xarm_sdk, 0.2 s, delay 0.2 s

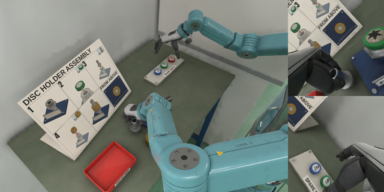R 643 -105 981, 0 0 -100, 98 22 0, 96, tips 15 -12 123, 21 106 124, 4 106 125. L 548 280 907, 0 0 -100, -100 -8 0, 19, tips 15 -31 124, 21 -65 125, 4 -64 125. Camera 232 637 1607, 40 -53 -75, -80 -60 0
right.set_servo_cartesian([643.0, -105.4, 981.0, 180.0, -0.1, 102.8])
right.set_gripper_position(850)
right.move_thumb(15.0, -12.0, 123.1)
right.move_index(21.2, 105.6, 124.2)
right.move_middle(4.0, 106.3, 125.3)
left.set_servo_cartesian([547.8, 280.3, 907.1, 179.8, -0.2, -85.6])
left.set_gripper_position(167)
left.move_thumb(15.4, -30.6, 123.7)
left.move_index(21.2, -64.8, 124.9)
left.move_middle(4.0, -64.1, 125.0)

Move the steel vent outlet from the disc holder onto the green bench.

right.set_servo_cartesian([642.9, -105.4, 981.6, 180.0, -0.1, 102.8])
left.set_servo_cartesian([547.7, 280.3, 893.9, 180.0, -0.2, -85.6])
left.set_gripper_position(33)
left.move_thumb(17.1, -49.5, 117.0)
left.move_index(20.3, -50.0, 120.0)
left.move_middle(4.0, -56.6, 121.7)
